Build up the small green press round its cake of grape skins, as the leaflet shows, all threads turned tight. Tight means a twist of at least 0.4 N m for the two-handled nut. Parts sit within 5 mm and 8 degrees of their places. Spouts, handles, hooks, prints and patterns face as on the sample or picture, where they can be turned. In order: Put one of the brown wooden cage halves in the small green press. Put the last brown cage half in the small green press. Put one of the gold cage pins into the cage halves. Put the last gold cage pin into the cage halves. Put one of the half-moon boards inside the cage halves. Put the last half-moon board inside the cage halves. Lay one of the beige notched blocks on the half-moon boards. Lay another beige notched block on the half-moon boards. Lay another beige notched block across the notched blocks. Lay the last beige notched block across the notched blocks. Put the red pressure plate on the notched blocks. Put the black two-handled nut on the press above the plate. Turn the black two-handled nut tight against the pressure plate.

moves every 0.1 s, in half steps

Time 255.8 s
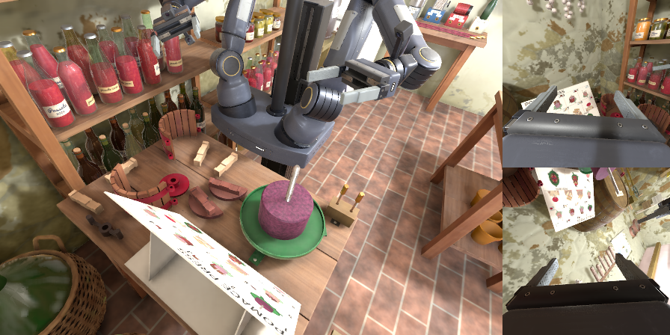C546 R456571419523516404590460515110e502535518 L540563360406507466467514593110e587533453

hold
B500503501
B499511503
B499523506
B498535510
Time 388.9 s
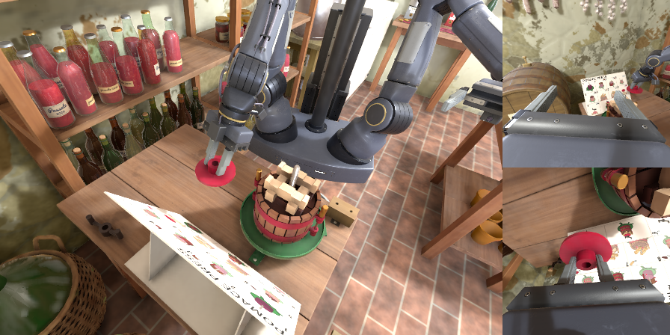C546 R488616351472591471572500430036e522527435 L610563340419507442443514581110e629533443

R589434468498462500500e487496535
R591434474498462500500e487498531
R593438480500462500500e489498524
R594444486500462500500e493500518
R596450490498462500500
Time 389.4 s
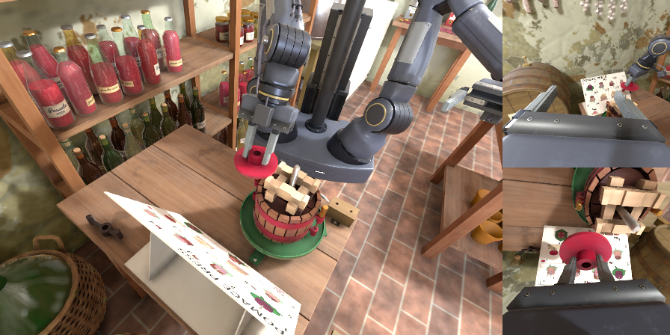C546 R512600345483591463591500460036e519527442 L610563340419507442443514581110e629533443

R598454494498462500500
R596466500500464500500
R586482504500468500500
R560498504500478498500
R534510505500488498500
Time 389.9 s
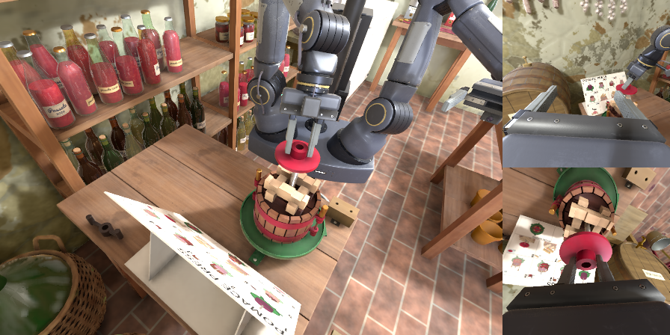C546 R533595345494591459599500486036e519527444 L610563340419507442443514581110e629533443

R514514503
R506512502500498500500
R500506502
hold
R500498502498500500500
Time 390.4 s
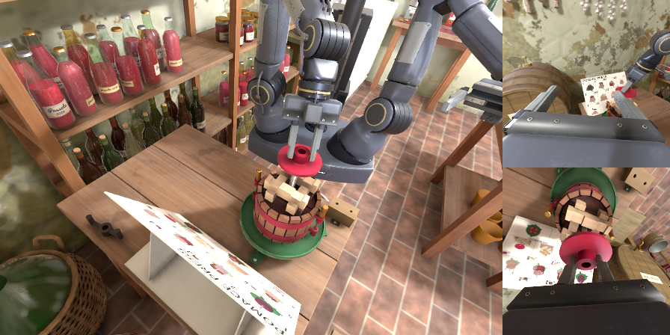C546 R534598345495591460599500487036e520527443 L610563340419507442443514581110e629533443

R500496502
hold
hold
R498506502e510500500
R498516502
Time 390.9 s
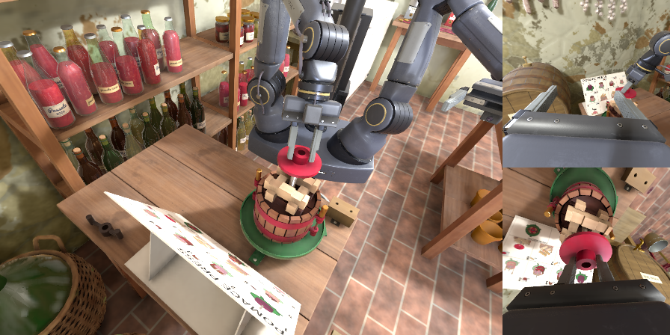C546 R534599345495591459599500487036e521527443 L610563340419507442443514581110e629533443

R500518502
R500516502
R500514502
R500512502
R500516504
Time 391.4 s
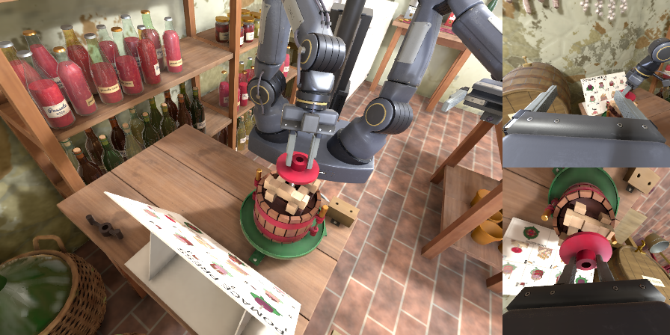C546 R534605345495591459599500487036e522527442 L610563340419507442443514581110e629533443

R500520504
R498522502
R498524502
R498528502
R500526502
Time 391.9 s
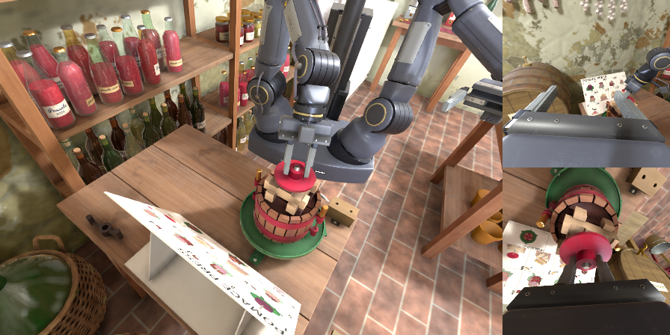C546 R534612345495591459599500487036e524527439 L610563340419507442443514581110e629533443

R500520502
R500512502
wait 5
R498498502
hold
hold
R500502502500500500510
hold
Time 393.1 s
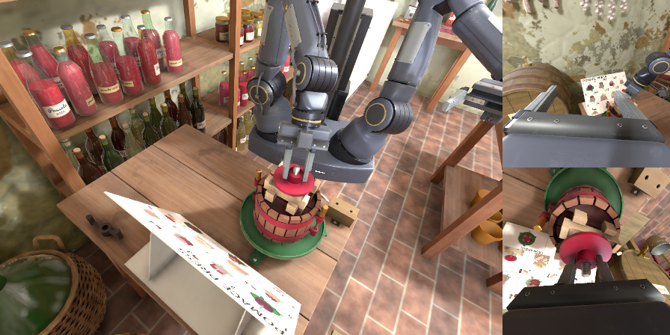C546 R534615345495591459599500487036e525527438 L610563340419507442443514581110e629533443

hold
hold
hold
hold
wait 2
R500482510
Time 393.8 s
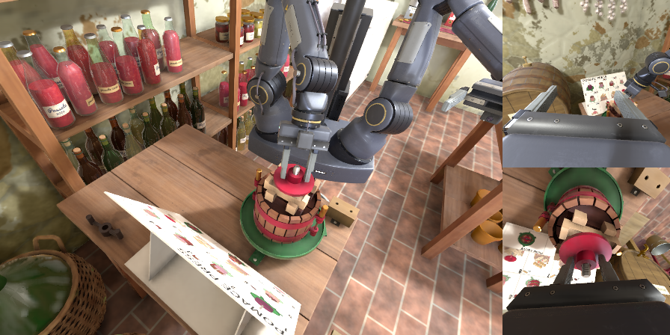C546 R534615345495591459599500487046e525527438 L610563340419507442443514581110e629533443

R501460518e485498531
R501442524
R497434524500502500512
R479432521500510498500
R459438518502516496500
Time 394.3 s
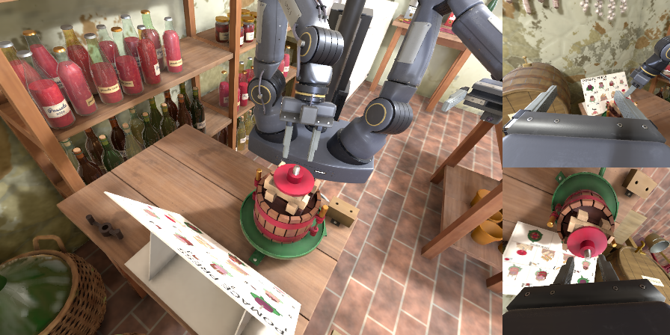C546 R533601350494591459599499484046e517527447 L610563341419507442443514581110e629533443

R435450517504526494500
R417460517506532494500e463504520
R411476520506536494500e469504515
R407484518506538492500e468506511
R409494516504536492500e476504507
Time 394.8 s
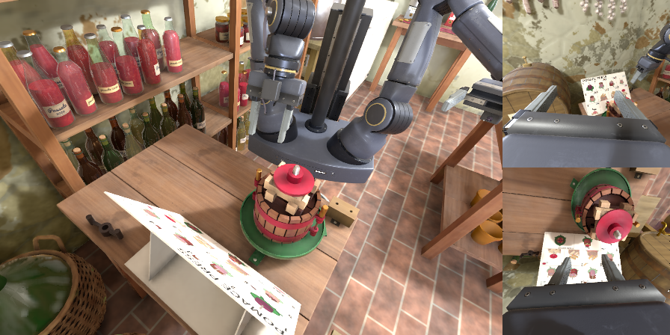C546 R515592354490593465592495460058e506528451 L610563341419507442443514581110e629533443

R410498512504536492500e486502503
R412502510506536492500e498500494
R410506508506536492500e509498486
R412510506506536492500e519496475
R412512504504536492500e527494465
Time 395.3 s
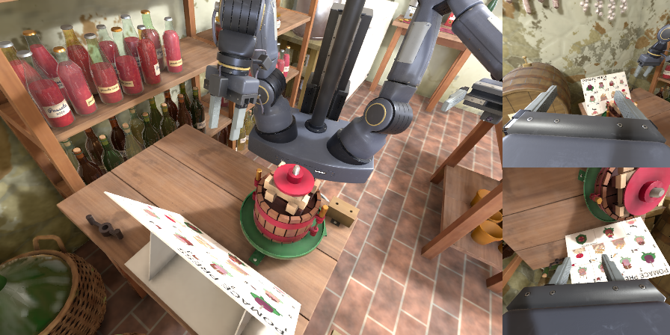C546 R488593356487596474570490430058e506528449 L610563341419507442443514581110e629533443

R414516502504536494500
R412518498504536494500
R412522496504536492500
R416524493504536492500
R416526491506536492500
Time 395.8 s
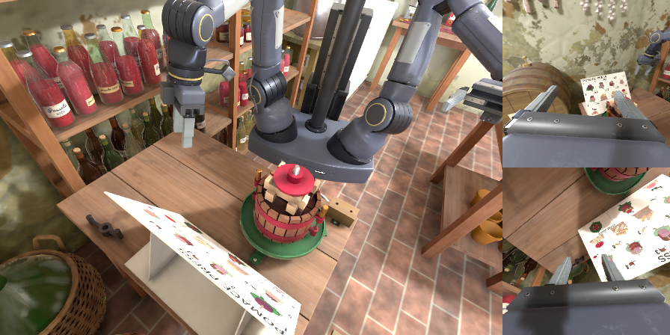C546 R465599355487598482543489410058e512528433 L610563341419507442443514581110e629533443

R415530487506536492500
R415534485504536492500e484530407
R415538483504536492500
R415542481504538492500
R415548479504538492500
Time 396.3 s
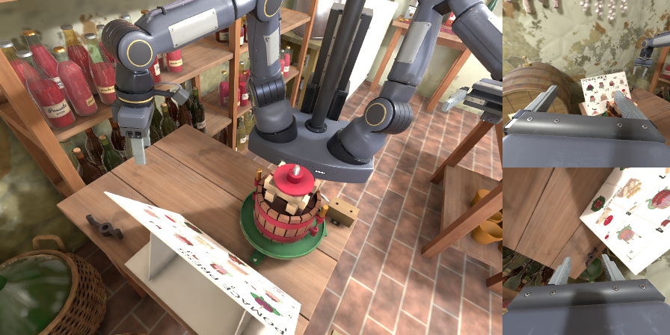C546 R443608351491599491510492401058e505537408 L610563340419507442443514581110e629533443

R417554477504536494500
R421558475504534494500
R423566473504534492500
R429570475504532492500
R433580475502530494500e432598453
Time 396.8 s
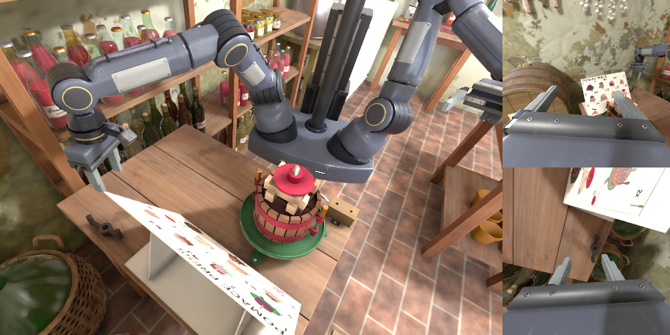C546 R422625343496600498478497403058e488558390 L609563340419507442443514581110e629533443

R441584474502526496500e436600463
R453590478502522496500e441596474
R461594482502518496500e447590486
R476582489500512498500e466568489
R486568493
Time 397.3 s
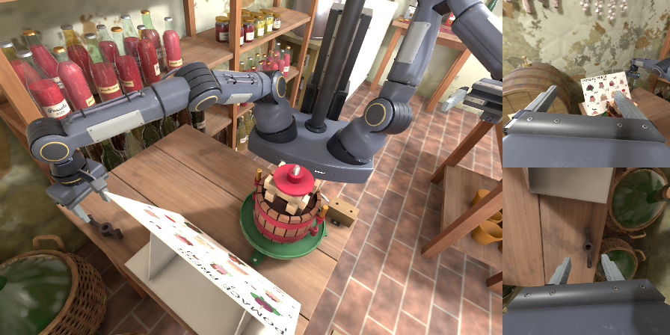C546 R410649338500600500460500408058e473582383 L609563340419507442443514581110e629533443

R494546496
R498530500500502500500
R500512500
R502504500
R502500502
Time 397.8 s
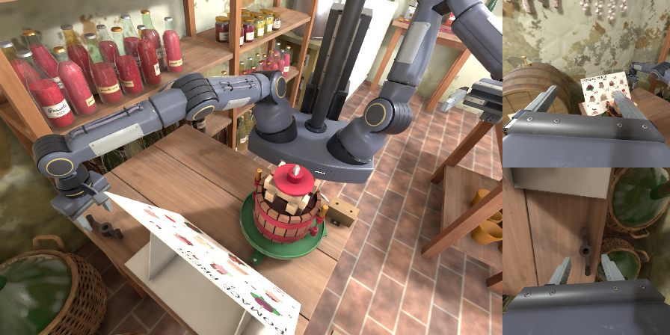C546 R409656337501600500458500409058e472587383 L609563340419507442443514581110e629533443

hold
hold
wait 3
R502496502
hold
hold
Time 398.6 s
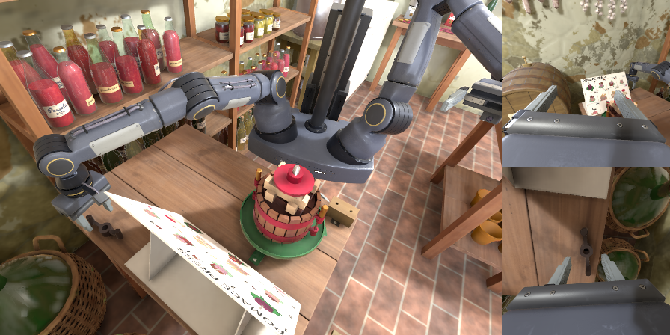C546 R409656337500600500458500409058e472586383 L609563340419507442443514581110e629533443

hold
R502514500
R502532500500498502500
R502542502
R502540502
R502538502
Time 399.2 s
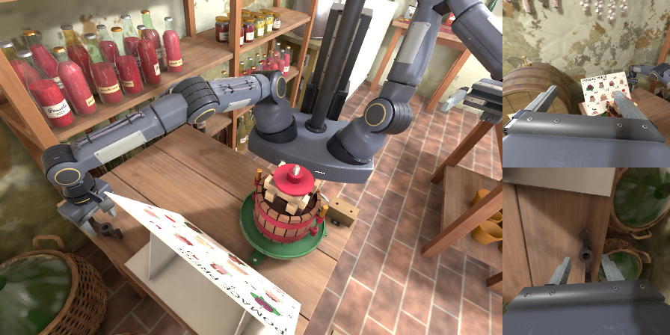C546 R410664337500600500459500409058e472589382 L609563340419507442443514581110e629533443

R502538502
R500532502
R500528502
R500516502
hold
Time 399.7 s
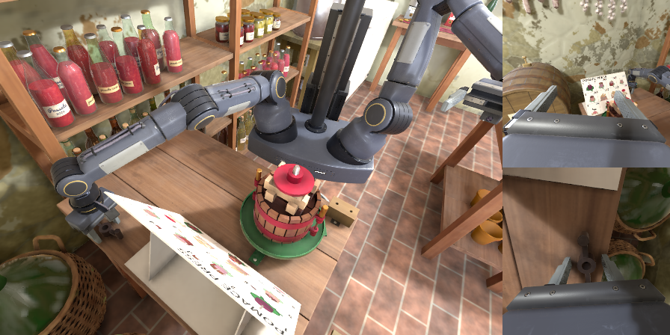C546 R410672337500600500459500409058e471593381 L609563340419507442443514581110e629533443

R502498500
R502498500498500500460
R502498500498500500460
R502498502500500500460
hold
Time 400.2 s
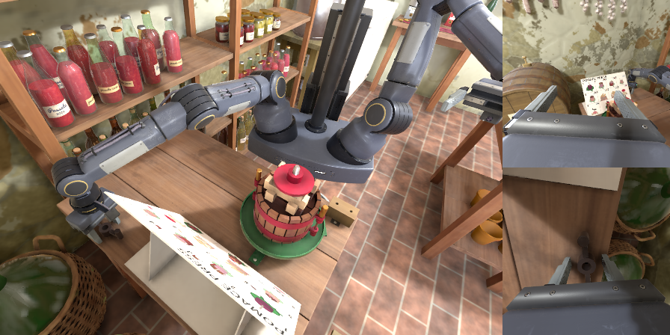C546 R410672337500600500459500409054e471593381 L609563340419507442443514581110e629533443

R500498502
R500498502500500500460
R500498502500500500468
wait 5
R502488502
R504476504
